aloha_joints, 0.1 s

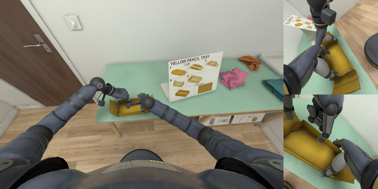R joints 27 16 -60 100 3 -76 50, 481 4 35, 0 0 -100, 98 21 0, 96, tips 16 -13 122, 21 110 121, 4 108 124, -12 111 118, -28 105 101. L joints 30 37 -42 102 72 -71 -43, 460 117 90, 1 0 -100, -14 99 0, 48, tips 15 -4 124, 15 -91 125, 6 -44 75, -10 -40 66, -22 -39 60. Torso joints 754. Base. Head 0 55. Camera 121 0 674, 57 0 -82, 0 -100 0
[0.521, 0.652, -0.732, 1.785, 1.251, -1.241, -0.749, 0.50, 0.015, -0.004, 0.124, 0.015, -0.091, 0.125, 0.006, -0.044, 0.075, -0.010, -0.040, 0.066, -0.022, -0.039, 0.060, 0.473, 0.276, -1.039, 1.753, 0.060, -1.321, 0.879, 1.00, 0.016, -0.013, 0.122, 0.021, 0.110, 0.121, 0.004, 0.108, 0.124, -0.012, 0.111, 0.118, -0.028, 0.105, 0.101, 0.754, 0.000, 0.000, 0.000, 0.000, 0.960]

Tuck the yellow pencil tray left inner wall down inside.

[0.468, 0.753, -0.631, 1.807, 1.413, -1.219, -0.857, 0.30, 0.015, -0.019, 0.124, 0.015, -0.078, 0.125, 0.006, -0.044, 0.075, -0.010, -0.040, 0.066, -0.021, -0.039, 0.060, 0.470, 0.273, -1.042, 1.745, 0.055, -1.319, 0.883, 0.96, 0.015, 0.004, 0.124, 0.021, 0.097, 0.125, 0.004, 0.090, 0.125, -0.012, 0.112, 0.118, -0.028, 0.105, 0.102, 0.753, 0.000, 0.000, 0.000, -0.002, 0.959]
